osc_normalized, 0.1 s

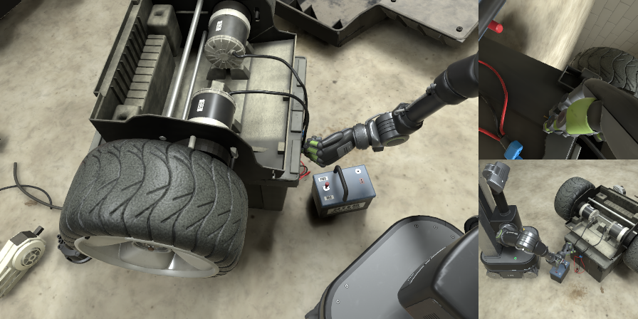R 496 -82 258, 91 25 -34, -27 96 0, 0, tips 21 39 115, 25 58 112, 5 37 91, -12 46 64, -26 44 59. Camera 172 295 1119, 42 -23 -88, -63 -77 -10

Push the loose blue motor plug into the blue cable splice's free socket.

[0.000, 0.000, 0.000, 0.000, 0.000, 0.000, 1.00, 0.000, 0.000, 0.000, -0.001, 0.009, 0.000, 0.000, 0.000, 0.000, 0.000, 0.000, 0.000, 0.000, 0.000, 0.000]
